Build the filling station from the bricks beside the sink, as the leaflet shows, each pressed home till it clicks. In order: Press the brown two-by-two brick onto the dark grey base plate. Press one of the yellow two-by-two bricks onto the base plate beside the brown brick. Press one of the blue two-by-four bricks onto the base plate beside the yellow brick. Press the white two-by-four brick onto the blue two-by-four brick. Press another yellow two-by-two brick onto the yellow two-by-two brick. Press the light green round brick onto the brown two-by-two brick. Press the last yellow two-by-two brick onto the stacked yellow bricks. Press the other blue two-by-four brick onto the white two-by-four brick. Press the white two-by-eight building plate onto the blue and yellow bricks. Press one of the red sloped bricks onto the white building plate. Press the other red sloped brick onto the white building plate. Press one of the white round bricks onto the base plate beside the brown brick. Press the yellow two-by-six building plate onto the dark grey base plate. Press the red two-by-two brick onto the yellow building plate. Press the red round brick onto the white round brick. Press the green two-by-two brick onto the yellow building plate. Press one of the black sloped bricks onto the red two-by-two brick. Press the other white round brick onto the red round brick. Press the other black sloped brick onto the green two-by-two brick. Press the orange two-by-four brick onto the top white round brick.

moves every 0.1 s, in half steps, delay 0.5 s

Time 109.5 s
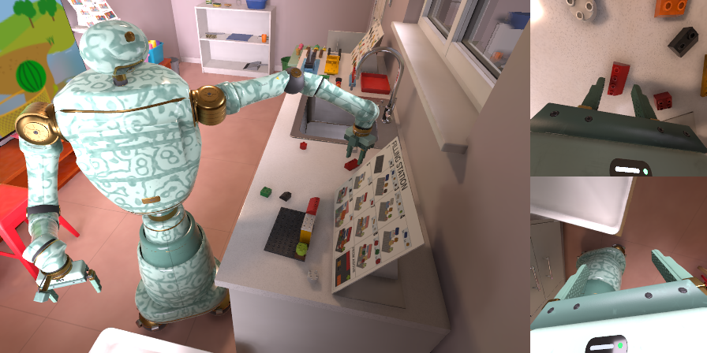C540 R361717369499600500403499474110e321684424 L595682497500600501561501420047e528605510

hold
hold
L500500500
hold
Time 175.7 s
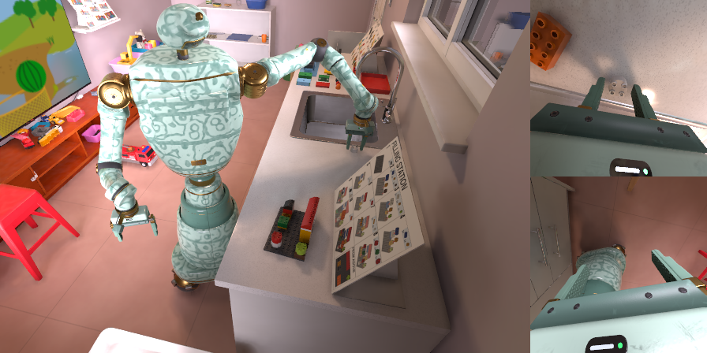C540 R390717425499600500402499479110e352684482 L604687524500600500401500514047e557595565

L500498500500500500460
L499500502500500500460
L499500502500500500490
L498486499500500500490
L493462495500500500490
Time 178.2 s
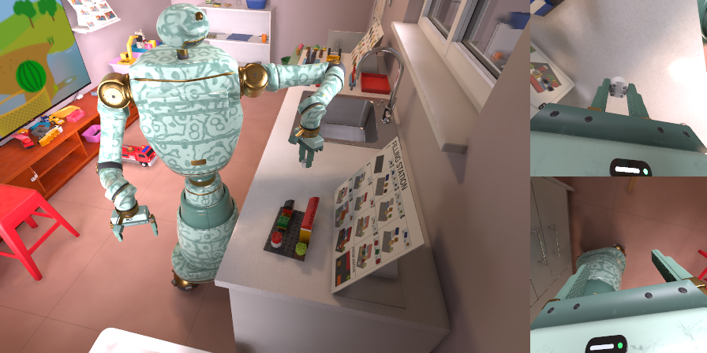C540 R390717425499600500402499479110e352684482 L540668469500600501451500587030e571610533

L468500385498538499500
L467500387498534499500
L468500389498532499500
L471502393496528498500
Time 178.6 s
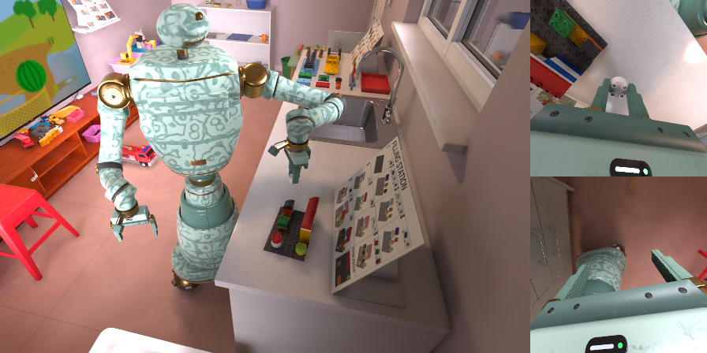C540 R390717425499600500402499479110e352684482 L528667445500600501480499598030e567628503

L474510405496524498500
L478522422496520498500
L487530447496514498500
L498532480
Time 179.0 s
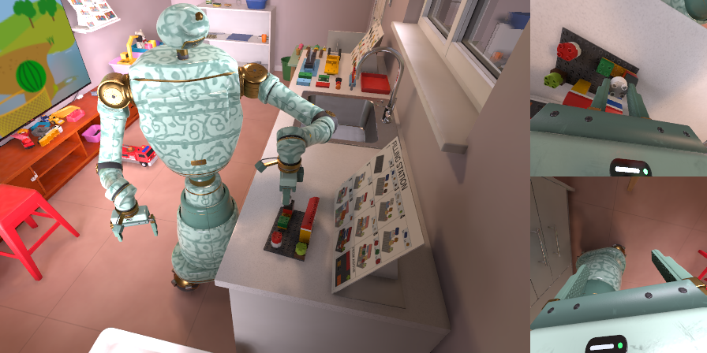C540 R390717425499600500402499479110e352684482 L520667420499600502509498600030e554632479

L503524497498502499500
L506512502
hold
L502500501
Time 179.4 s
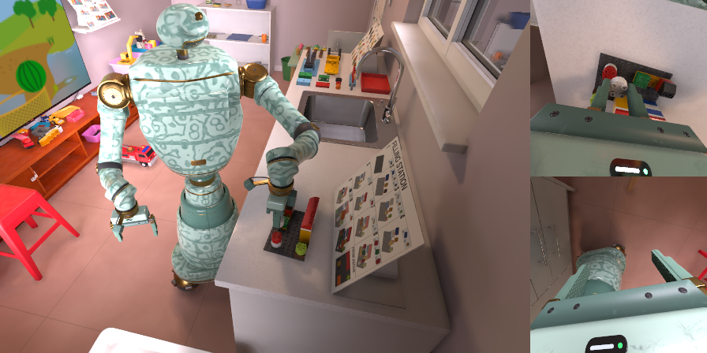C540 R390717425499600500402499479110e352684482 L513670399499600502528499596030e537635463

hold
hold
hold
hold
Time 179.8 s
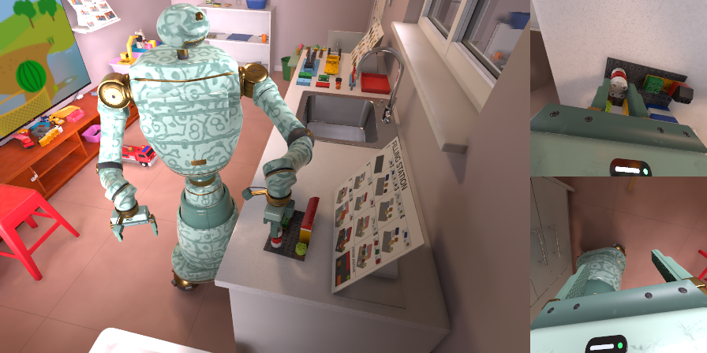C540 R390717425499600500402499479110e352684482 L513675396500600501531500595030e534638462

L499504502
L499508502
L499508502
L499508502
L500510500
L500514500
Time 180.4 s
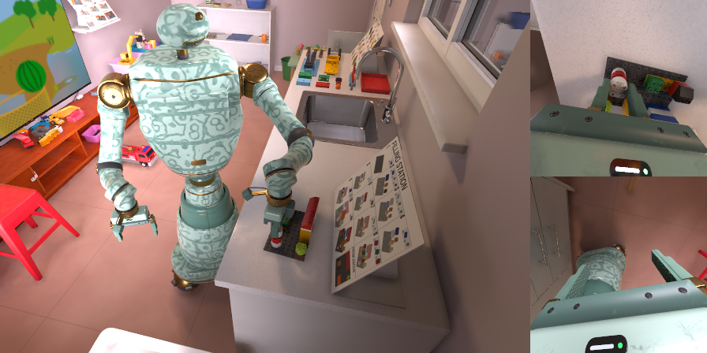C540 R390717425499600500402500479110e352684482 L513675396500600501531500595030e534638462

L500520500
L500522500
L500520500
hold
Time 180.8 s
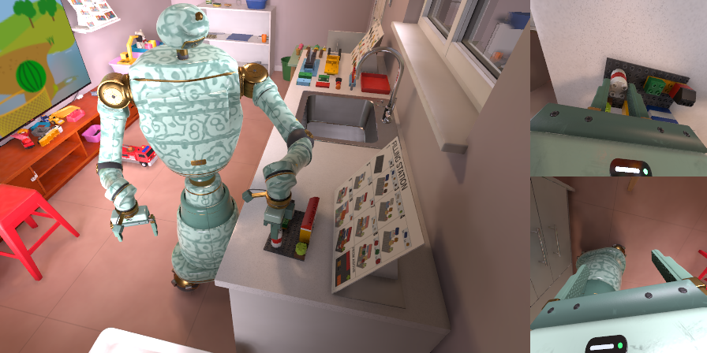C540 R390717425499600500402500479110e352684482 L513677396500600500531500595030e534639463

hold
L499510502
L499502502500500500511
L499500502
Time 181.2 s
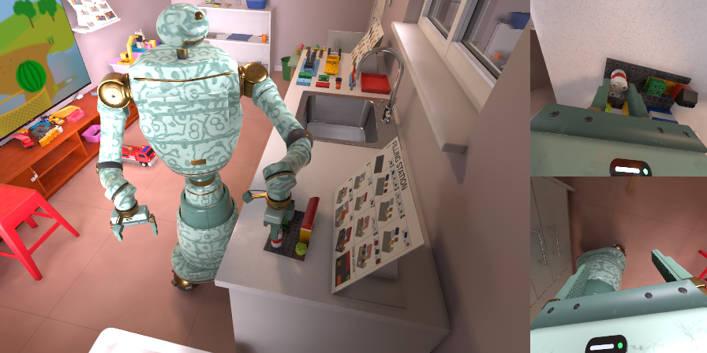C540 R390717425500600500402500479110e353684482 L513677396500600500531500595030e533640463

hold
hold
hold
hold
L499472502
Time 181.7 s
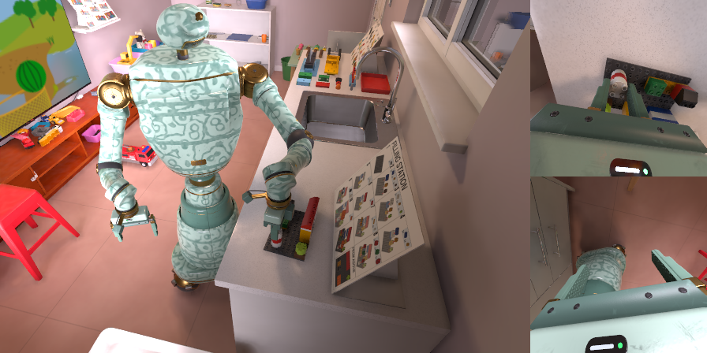C540 R390717425499600500402500479110e353684482 L513678396500600500531500595041e534640463

L500442506500498500500
L503418525500488500500
L506408548500478500503
L512426576500472500500
L514452603502466501500
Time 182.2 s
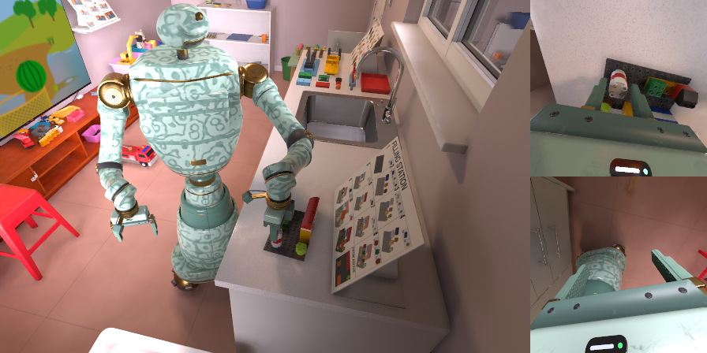C540 R390717425499600500402499479110e352684482 L513677397500600500531500595041e534640463

L516478619504462502500
L516494624504460502503
L515500625503458503500e561482592
L520502623503456503500e553484598
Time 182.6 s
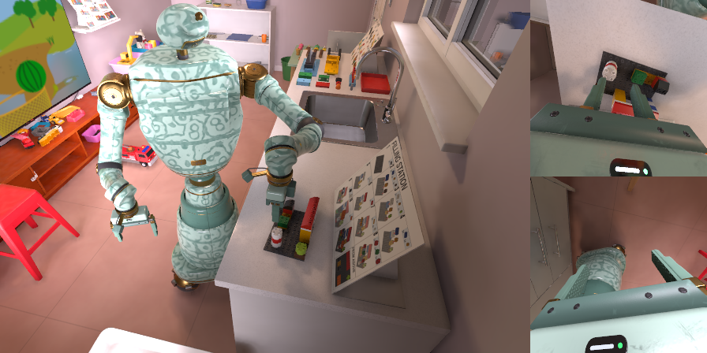C540 R390717425499600500402500479110e352684482 L514659403501600499520501598044e541629464

L533502618504456502500e548482609
L552504610502454501504
L573504595502450501500
L591506579504450502500
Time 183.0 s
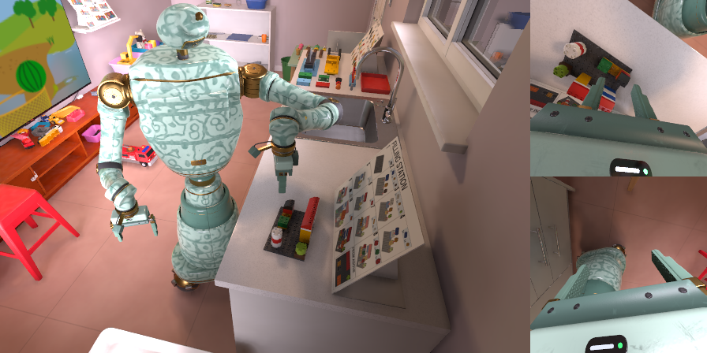C540 R390717425500600500402500479110e353684482 L517655429501600499492501600047e558620481

L603506560504450502500
L610506548502450501504
L614506543500450500500
L615506541500450500500
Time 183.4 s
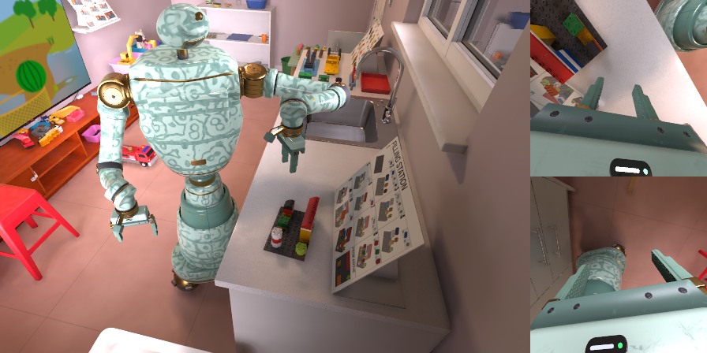C540 R390717425500600500402500479110e353684482 L526655453500600499459501591051e569616505

L615506541501450498500
L615506541501452498500e488488545
L615506541501452498500
L615506541501452498503
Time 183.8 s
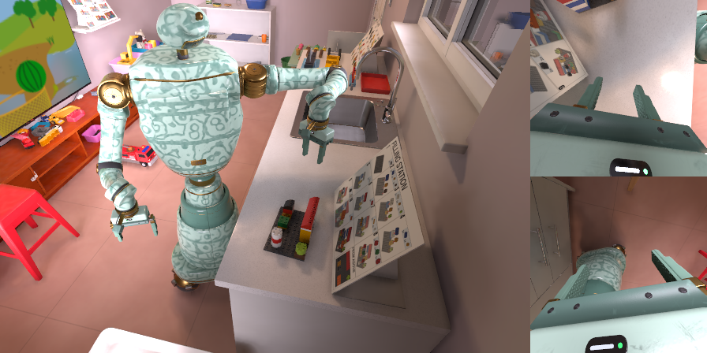C540 R390717425500600500402500479110e353684482 L549657465499600500428500569055e571610531

L613506540501456498500
L614506539500458500500
L612506538501460498500
L612510538501462498500
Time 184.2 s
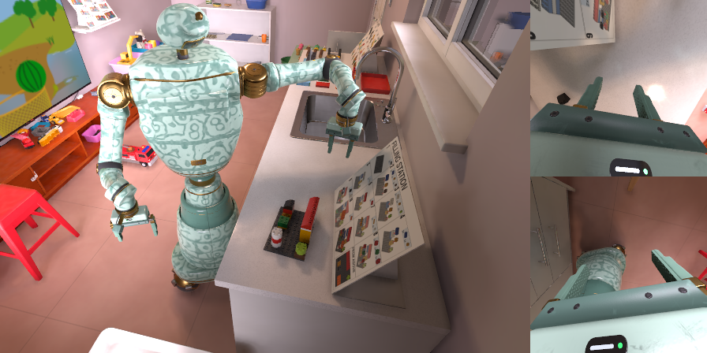C540 R390717425500600500402500479110e353684482 L575658474499600500407500537055e568605545

L603520534501466498500
L589536530501470498500
L569552522499476497500
L546562515500480496500
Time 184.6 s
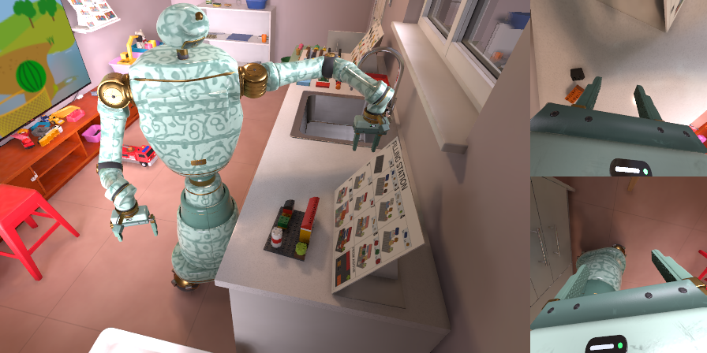C540 R390717425499600500402500479110e353684482 L600660483499600500400499504058e567604548

L524558505502488496500
L506548500501494498500
L499528497
L499510497
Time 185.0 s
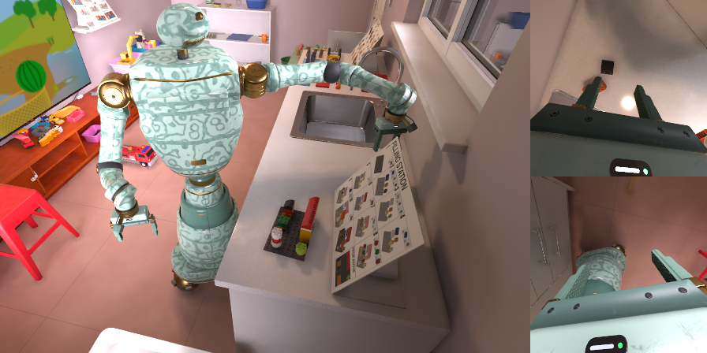C540 R390717425499600500402500479110e353684482 L621665491499600500402499479058e569607541

hold
hold
hold
L500522500500502500489
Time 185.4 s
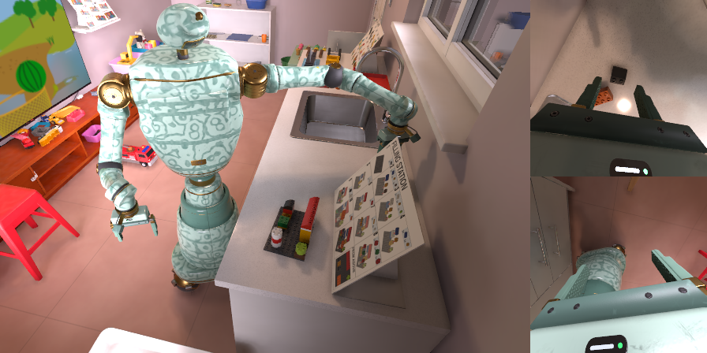C540 R390717425499600500402499479110e353684482 L626677492500600500404500471058e570610537

L500544500500504500500
L500546500
L498536499
L498520499
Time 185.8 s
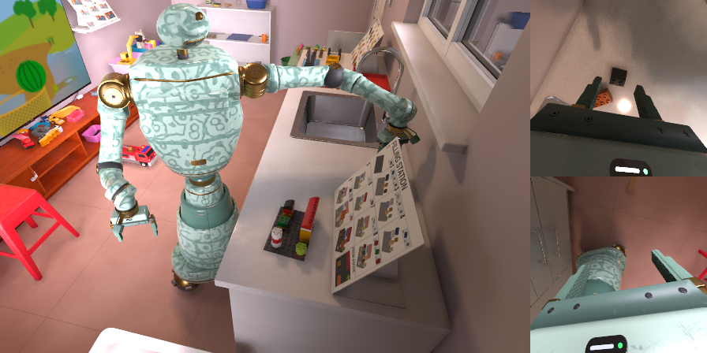C540 R390717425499600500402499479110e353684482 L626678492500600500404500471058e570610537

L500506500
hold
L500500500
hold
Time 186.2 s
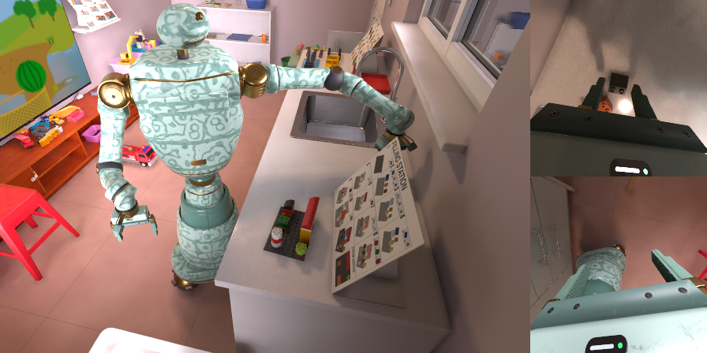C540 R390717425499600500402499479110e353684482 L626686492500600500404500473047e571612535

hold
L499498502500500500460
L499498502500500500460
L500500500500500500469
L500500500
L497494501
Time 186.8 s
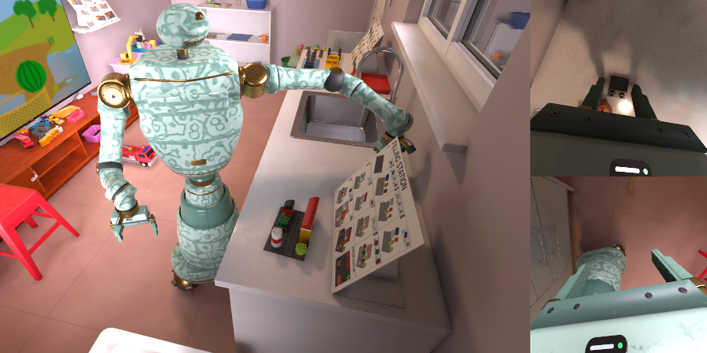C540 R390717425499600500402499479110e353684482 L626688492500600500404500473047e571613534

L488472502
L474450500500504500500
L441440502499516502500e486468559
L408438503499530502500e480466574
L388446503499540502500
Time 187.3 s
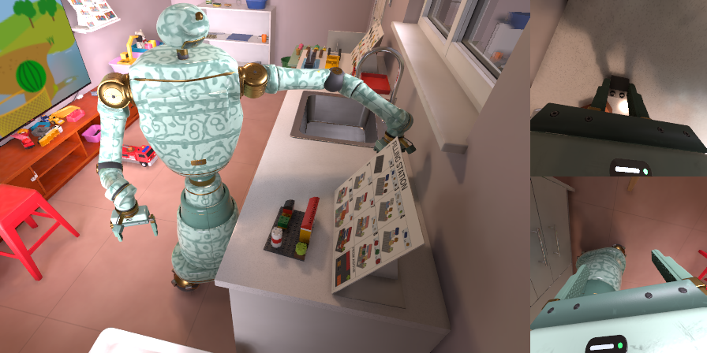C540 R390717425499600500402499479110e353684482 L626688492500600500404500473030e571613534

L380454498501548503500
L378464482501552503500
L383472464501556503500
L389480443501560503500
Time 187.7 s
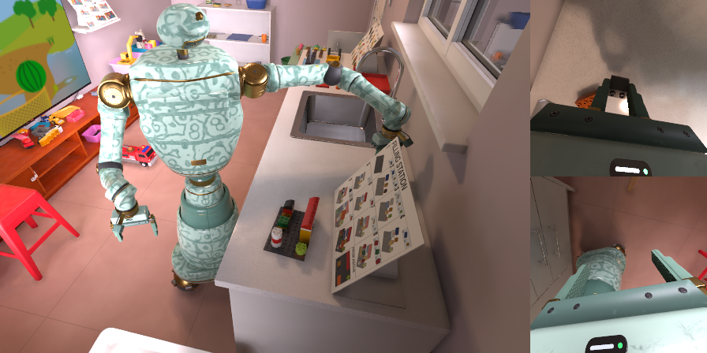C540 R390717425499600500402499479110e353684482 L619679492501600500402501478030e569608542

L396486427501562503500e520522456
L404494413501564503500e528536432
L413496408500564500500
L416498405500564500500
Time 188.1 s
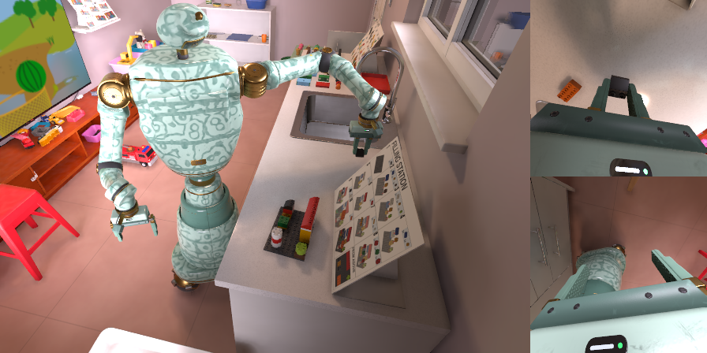C540 R390717425499600500402499479110e353684482 L594668490501600500401501512030e564601555

L416498405500564500500
L416498405500564500500
L416498405499562502500
L416498405497560501500
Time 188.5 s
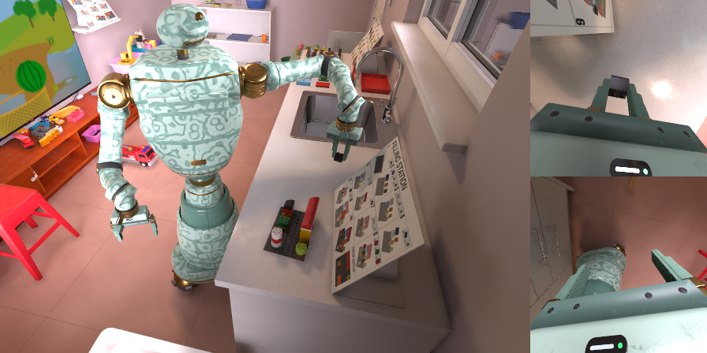C540 R390717425499600500402499479110e352684482 L572665475500600500417500555030e568605547

L416498405498558499500e477524382
L417500407498556499500e465522381
L419500408498552499500e455522388
L423508414498544499500
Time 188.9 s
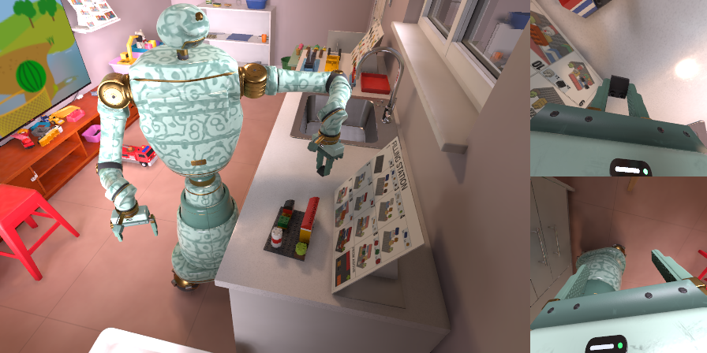C540 R390717425499600500402499479110e352684482 L553665454500600501453499588030e571614524

L433516422498538499500
L455536447498530499500
L475554472497522501500
L491552490497514501500
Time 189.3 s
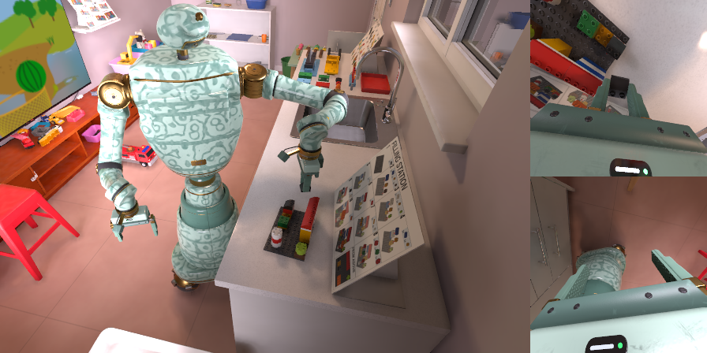C540 R390717425499600500402499479110e352684482 L535665433500600501496499600030e566621497

L499538497
L502520501
hold
hold
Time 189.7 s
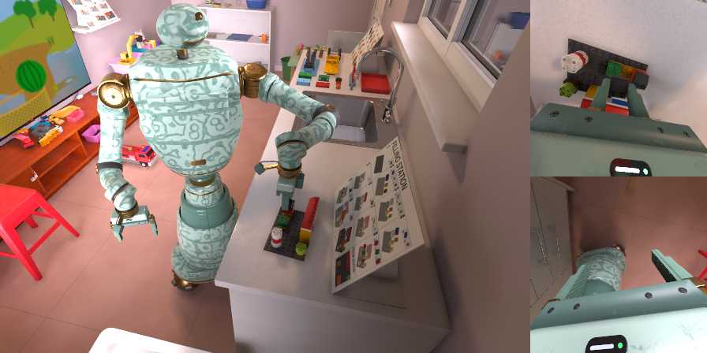C540 R390717425499600500402499479110e353684482 L520671416500600501528499596030e554629478

hold
hold
hold
hold
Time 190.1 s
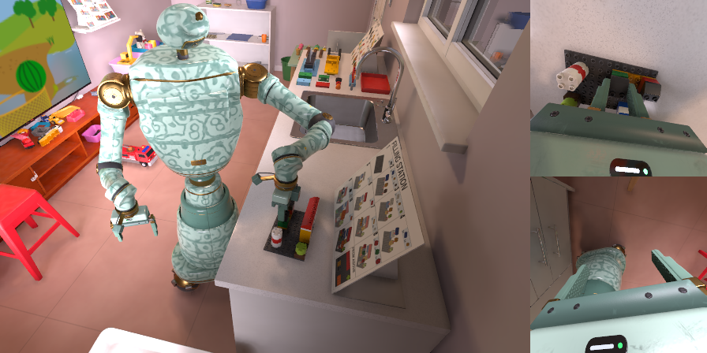C540 R390717425499600500402499479110e353684482 L519678415500600500532500595030e553632478

L502502501
L503506499
L500508500
L500508500
L500510500
L500516500
L499522502
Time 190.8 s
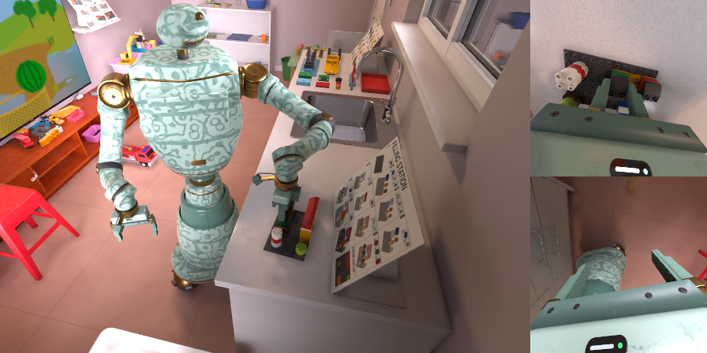C540 R390717425499600500402500479110e353684482 L519678415500600500532500595030e553632478

L499524502
L499524502
hold
hold
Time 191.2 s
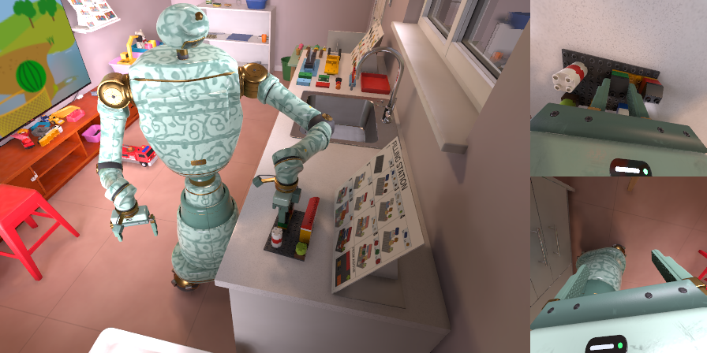C540 R390717425499600500402500479110e353684482 L519680415500600500532500595030e553633478

hold
L499510502
L499502502502500501511
hold
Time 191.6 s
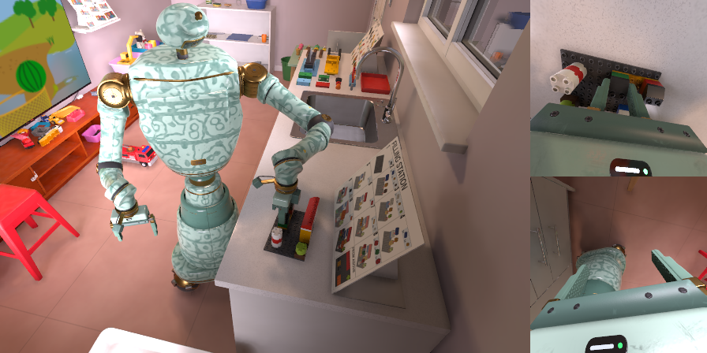C540 R389717425500600500402500479110e353684482 L519681415500600499532500595031e553634479

L500498500
hold
hold
hold
L499470502
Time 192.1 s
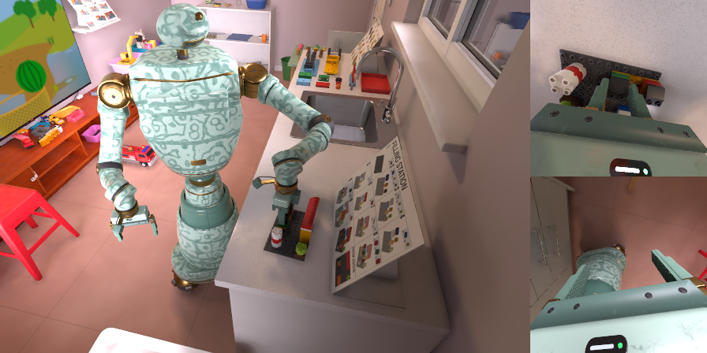C540 R390717425499600500402500479110e353684482 L519682415500600500532500595041e553634479

L503438508500498500500
L513414525500492500500
L526408547500486500503
L544426577500480500500
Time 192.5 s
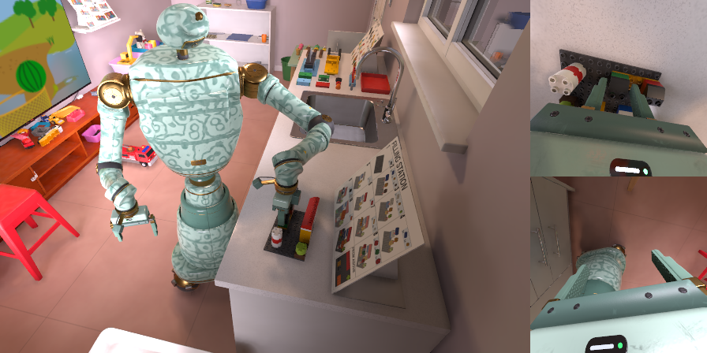C540 R390717425499600500402499479110e352684482 L519681415500600500532500595041e553634478

L556456599502476501500
L563480610502474501500
L564496613502472501504
L564502613502472501500
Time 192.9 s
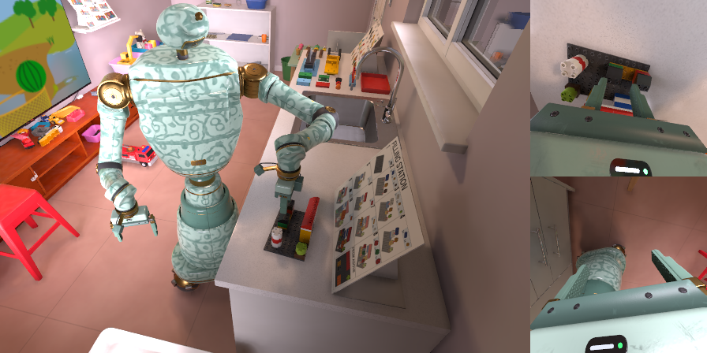C540 R390717425499600500402500479110e353684482 L521667419500600500528500596041e556627479

L566502612502470501503
L575500607502468501500
L582500599504468502500
L591502590504468502500
